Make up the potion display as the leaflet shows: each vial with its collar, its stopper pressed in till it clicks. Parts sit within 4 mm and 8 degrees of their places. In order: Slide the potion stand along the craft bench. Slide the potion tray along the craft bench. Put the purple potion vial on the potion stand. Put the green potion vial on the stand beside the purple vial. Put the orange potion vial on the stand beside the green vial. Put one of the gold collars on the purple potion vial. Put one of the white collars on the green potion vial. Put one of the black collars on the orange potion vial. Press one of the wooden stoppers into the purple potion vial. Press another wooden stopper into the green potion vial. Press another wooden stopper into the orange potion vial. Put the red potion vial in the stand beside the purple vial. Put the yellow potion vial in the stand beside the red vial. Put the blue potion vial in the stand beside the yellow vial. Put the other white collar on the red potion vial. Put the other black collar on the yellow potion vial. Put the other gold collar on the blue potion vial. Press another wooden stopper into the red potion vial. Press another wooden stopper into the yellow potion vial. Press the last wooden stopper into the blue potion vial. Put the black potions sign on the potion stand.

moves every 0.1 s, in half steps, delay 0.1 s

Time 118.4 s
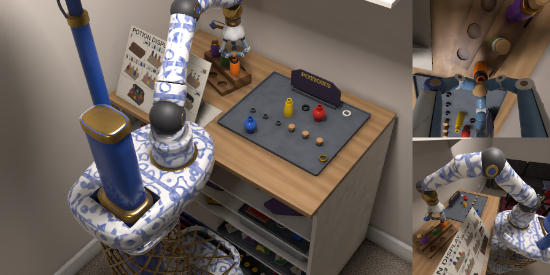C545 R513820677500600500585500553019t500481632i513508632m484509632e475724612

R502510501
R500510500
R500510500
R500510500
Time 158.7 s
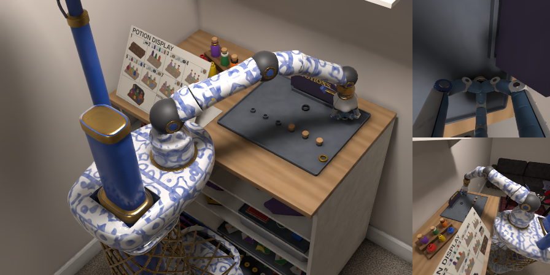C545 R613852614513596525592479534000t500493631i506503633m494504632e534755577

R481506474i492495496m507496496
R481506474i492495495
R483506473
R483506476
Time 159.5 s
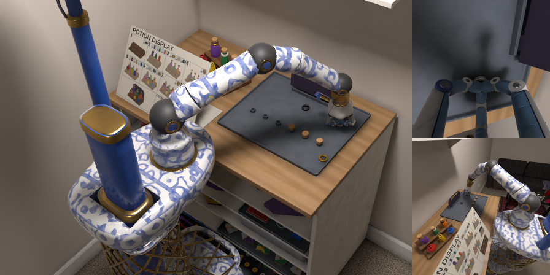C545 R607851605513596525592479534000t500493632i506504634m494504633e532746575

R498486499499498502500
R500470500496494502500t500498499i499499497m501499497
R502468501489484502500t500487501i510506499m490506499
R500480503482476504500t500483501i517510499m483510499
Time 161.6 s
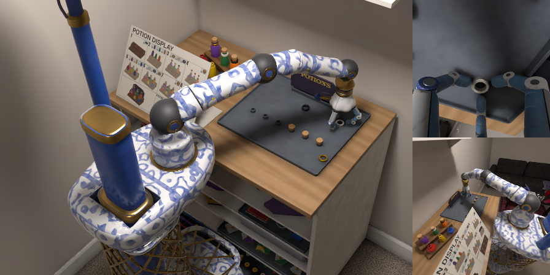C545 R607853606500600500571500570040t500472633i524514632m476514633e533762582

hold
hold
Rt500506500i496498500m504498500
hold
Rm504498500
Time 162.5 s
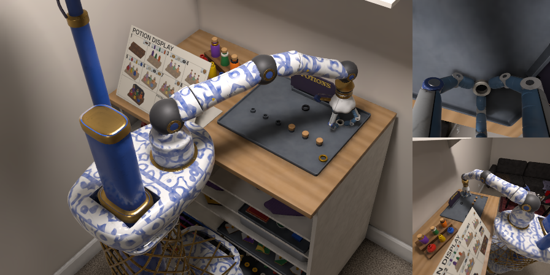C545 R607854606500600500571500570028t500479633i519511633m481511633e534763582

Rt500500499i496498498m504498498
Rt500503498i494497496m506497496
Rt500504498i493497496m507496496
hold
Ri494497497m506497497
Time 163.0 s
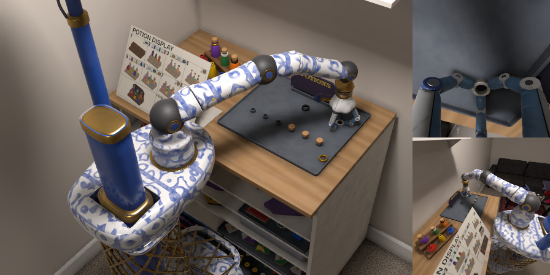C545 R607854606500600500571500570026t500479631i518510632m482510632e534763582

R500502500
R500496500
R494476501
R488444503
R469424510500502500500
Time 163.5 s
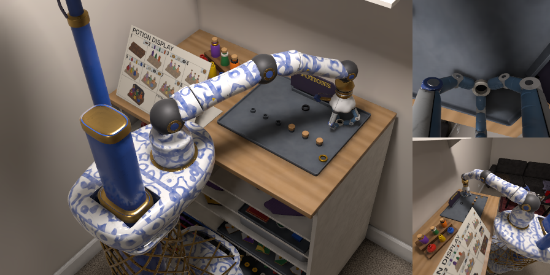C545 R607853606500600500571500570026t500479632i518510632m482510632e533761582

R444422516
R420434522499504502500
R405448526
R400462529500504503500
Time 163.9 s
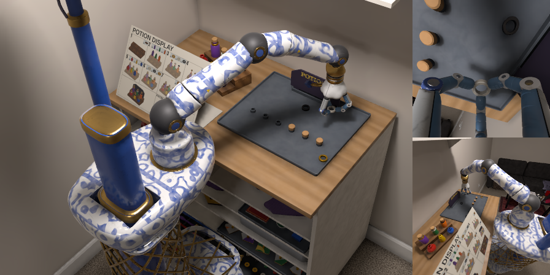C545 R596837609501600500572499569026t500479632i518510632m482510632e524740585

R396474532500504503500
R394480532499504502500
R392486531499504502500
R391492533500504503500
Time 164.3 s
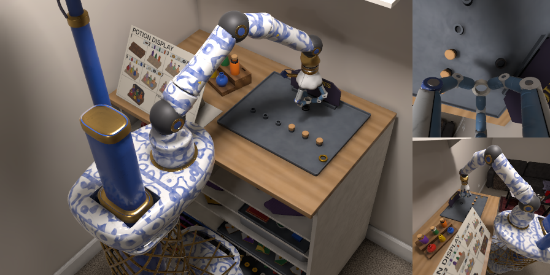C545 R574831615501600500574499567026t500479632i518510632m482510632e510723588

R394496532500504503500i495496497
R392496534499504502500
R392498534499504502500
R394500535500504503500e441476514
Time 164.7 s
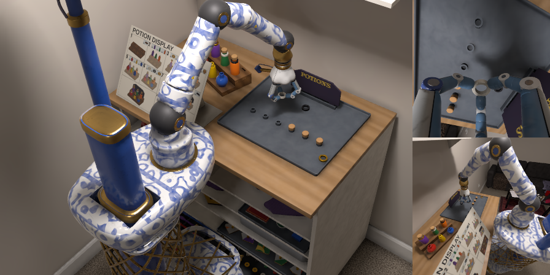C545 R551829622501600500576499565026t500478632i518510632m482510632e496714590

R398500540500504503500
R397500547499504502500
R401500552499504502500
R407500559500504503500
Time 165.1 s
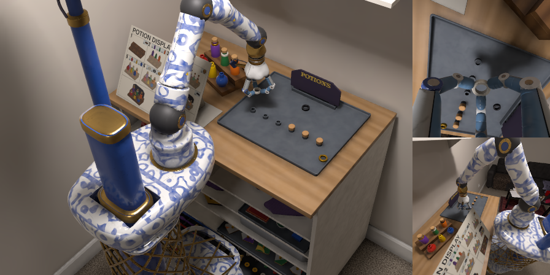C545 R529829631501600500578499562026t500478632i519510632m482510632e483709592

R412500565500504503500
R418500574499504502500
R423500580500504500500
R432498589502506501500
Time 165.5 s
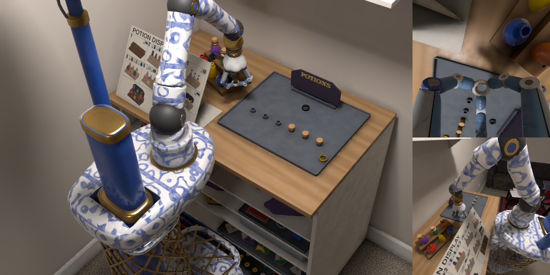C545 R510829645500600500580500560026t500478632i519510632m482510632e474710597

R439498592
R447500595502504501500
R447500598502504501500
R449500599502504501500
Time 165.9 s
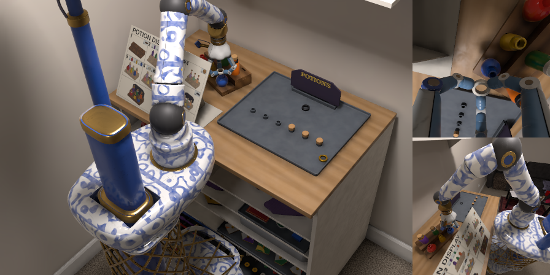C545 R497829664500600500582500557026t500478632i519510632m482510632e467716606

R449500599
R452502598503504500500
R453504597503504500500
R458508583503504500500
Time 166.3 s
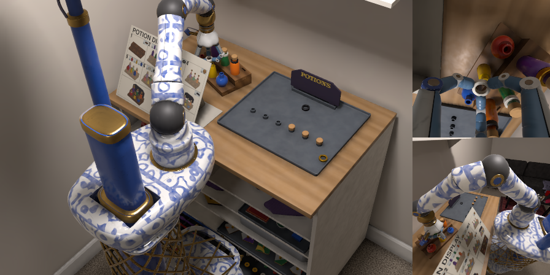C545 R486829686500600499584500555026t500478632i519510632m482510632e463728617

R470516560
R486516534
R495508514502500501500t500504497m505496497
hold
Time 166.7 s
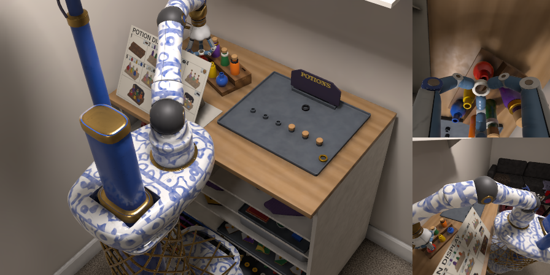C545 R479832699500600500585500553026t500478632i519510632m482510632e461741625

hold
hold
hold
R502502501
R502506501
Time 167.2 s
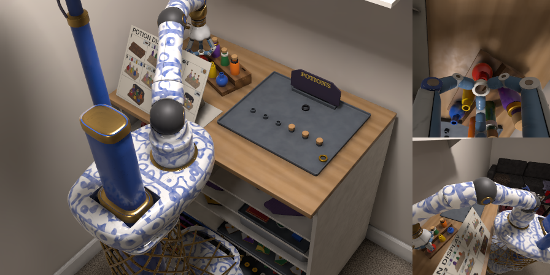C545 R479833700500600500585500553026t500479631i519510632m482509632e462741625

R503510502
R503510502
R500510503
R499510502501500498500
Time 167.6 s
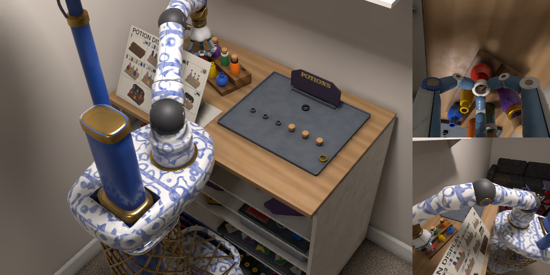C545 R480834700500600500585500553026t500479631i518510632m482509632e462743625

R500510500
R501510498
R500510500
R500510500
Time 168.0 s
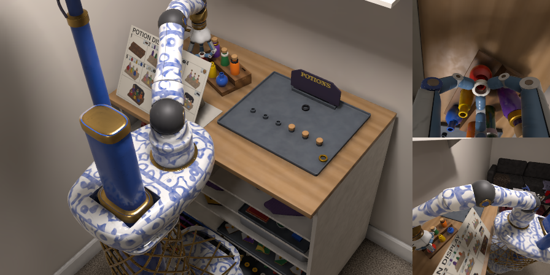C545 R480837700500600501585499553026t500479631i518510632m482509632e462744626

R500510500
R500512500
R500510500
R500510500
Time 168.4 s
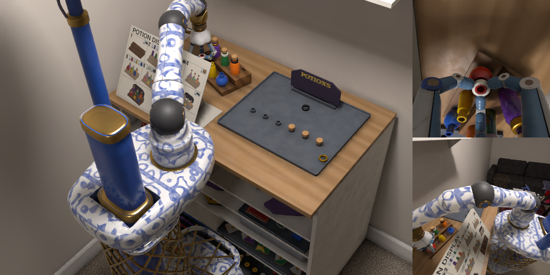C545 R480839700500600500585499553026t500479631i518510632m482509632e462745626

R500508500
hold
R500500500
hold
Rt500503499
hold
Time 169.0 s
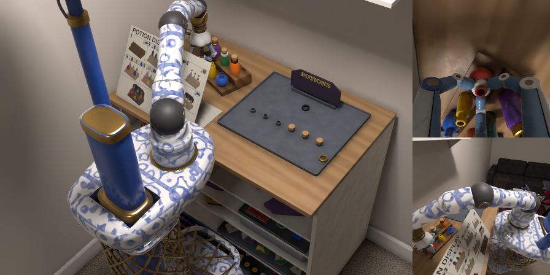C545 R480840700500600501585499553026t500478631i518510631m482509631e462746626

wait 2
R501498498t500502499i496498498m503498498
Rt500501500i499499500m501500500
R500496500t500499500i501500500m499500500
Rt500499500i501501500m499501500
R500496500t500498500i502501500m498501500
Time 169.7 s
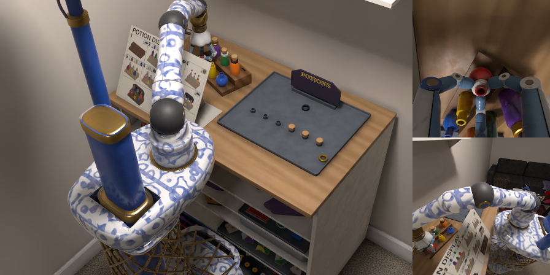C545 R480840700500600501585499553028t500477632i519510632m481510632e462745626

R500494500t500498500
R500484500
R502468497i501501500m498502500
R510440490
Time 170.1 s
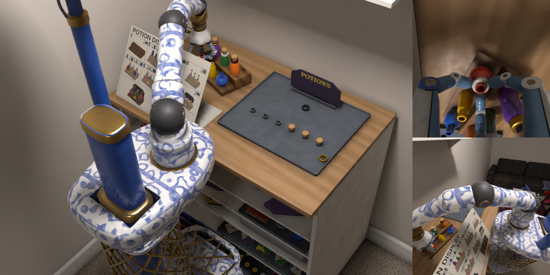C545 R480838700500600501585499553032t500475632i521511632m479510632e462744626

R521418478498498499500t500499501i501502501
R540418457498494499500
R559434439499490502500m499501501
R572454426499488502500
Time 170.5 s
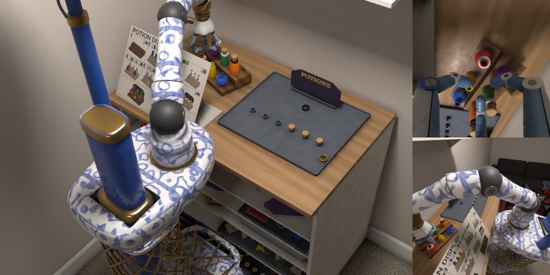C545 R486822694501600501583499556035t500474632i522513633m478512632e463734621

R577470420498488499500
R577484420498488499500
R580490419497488500500
R581496421497488500500
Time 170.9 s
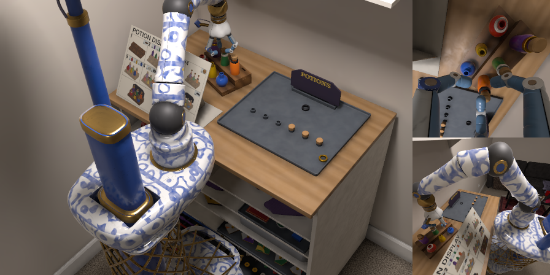C545 R502816677500600501578499563036t500474633i522513633m477513633e470720610

R584498420498486499500
R587500422498486499500
R590500426498488499500
R592500433497488500500
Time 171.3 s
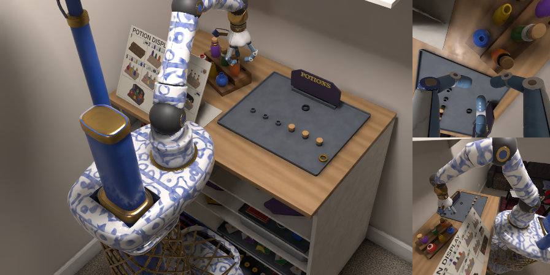C545 R520816660500600501571499570036t500474633i522513633m477513633e478714601

R597498437498488499500
R601500442498488499500
R600500446498488499500
R600504449500488500500
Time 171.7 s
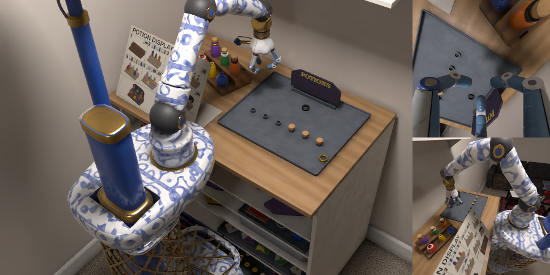C545 R540816647500600500564500577036t500474633i522513633m477513633e488714596

R602512450500488500500
R601522452498488499500
R599534455500488497500
R591550459501490498500
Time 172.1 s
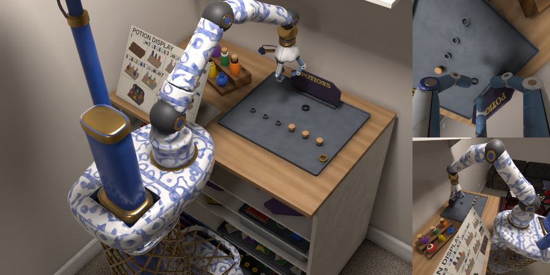C545 R562819637499600500557501582036t500474633i522513633m477513633e500720594

R578568463501490498500
R561586473500492497500
R543596481500496497500
R523586492501498498500e527554514
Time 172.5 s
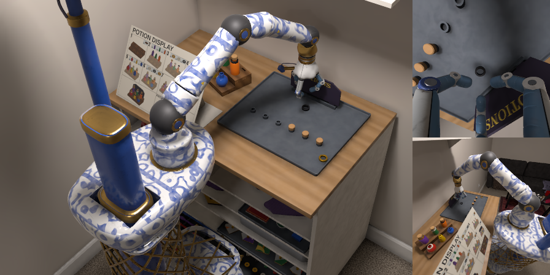C545 R577835629500600499551501586036t500474633i522513633m477513633e513732593

R510566497
R502538501
R500514500
hold
